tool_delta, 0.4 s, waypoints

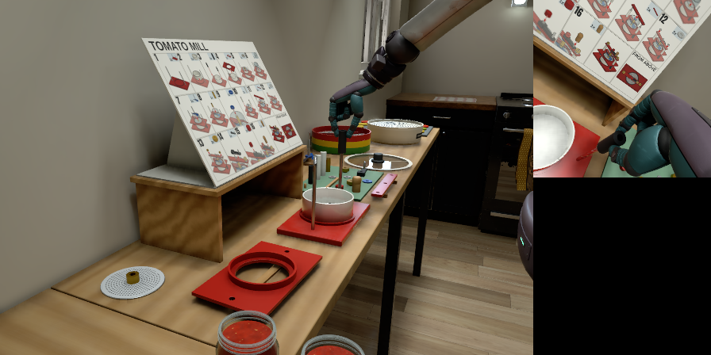R 188 194 1038, -5 100 -2, -89 -4 45, 6, tips 15 31 124, 16 60 126, 7 45 63, -10 43 56, -22 42 51. Base. Camera 395, 0 29 96, 100 0 0

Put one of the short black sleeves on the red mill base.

R495498567500532500494t503513496i502487496m500499501r500499500l500500500 B500500500
